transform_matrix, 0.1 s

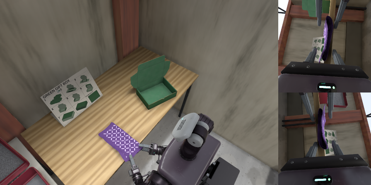R 356 -58 781, 86 50 7, -6 -4 100, 49. L 356 49 781, 86 -50 7, 6 -3 -100, 54. Base. Camera 30 379 2073, 40 -50 -77, -77 -64 1
right matrix: -0.504 -0.060 0.861 0.356 0.864 -0.037 0.503 -0.058 0.001 0.997 0.071 0.781; gripper: 0.049
left matrix: -0.499 0.060 0.864 0.356 -0.866 -0.033 -0.498 0.049 -0.001 -0.998 0.068 0.781; gripper: 0.054
base: 0.000 0.000 0.000

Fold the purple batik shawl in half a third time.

right matrix: -0.504 -0.061 0.861 0.356 0.864 -0.037 0.503 -0.058 0.001 0.997 0.071 0.781; gripper: 0.009
left matrix: -0.499 0.061 0.864 0.356 -0.867 -0.033 -0.498 0.048 -0.002 -0.998 0.070 0.781; gripper: 0.014
